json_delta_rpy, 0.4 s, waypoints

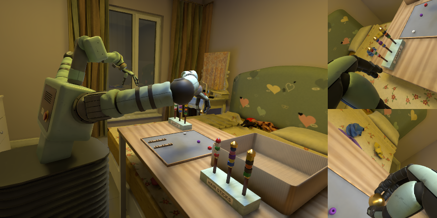R 643 -316 984, 1 0 -100, 92 -39 1, 19, tips 13 23 104, 18 54 105, 3 54 105. L 530 241 1077, 0 0 -100, -77 64 0, 81, tips 13 10 103, 18 -89 104, 3 -90 105. Base. Camera -140 -858 1209, 66 71 -23, 74 -67 5

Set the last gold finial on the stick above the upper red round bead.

{"right": {"position": {"x": -91.3, "y": -101.2, "z": 50.9}, "rotation": {"roll": 0.2, "pitch": 0.6, "yaw": 16.6}, "grip": 0.05, "thumb": {"thumb_x": 1.1, "thumb_y": 10.4, "thumb_z": -2.6}, "index": {"index_x": -0.5, "index_y": -7.1, "index_z": -1.9}, "middle": {"middle_x": 0.1, "middle_y": -3.1, "middle_z": -1.1}}, "left": {"position": {"x": -0.3, "y": -0.4, "z": 0.3}, "rotation": {"roll": 0.1, "pitch": 0.0, "yaw": 0.0}}}
